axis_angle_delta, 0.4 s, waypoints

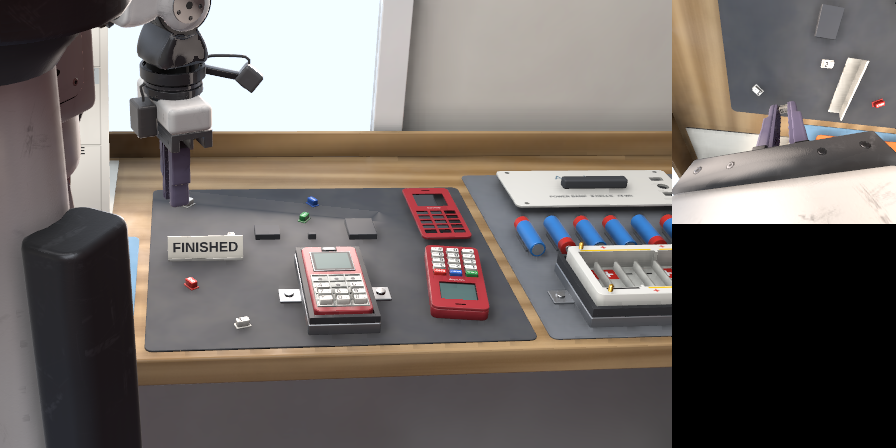R 748 190 38, 0 0 -100, -61 -80 0, 12. Base. Camera -143 -391 554, 82 35 -46, 42 -91 5

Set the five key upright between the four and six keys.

position: -2.3 -7.2 3.0; rotation: 0.00 0.00 1.00 20.8; gripper: 1.0
base: 0.0 0.0 0.0
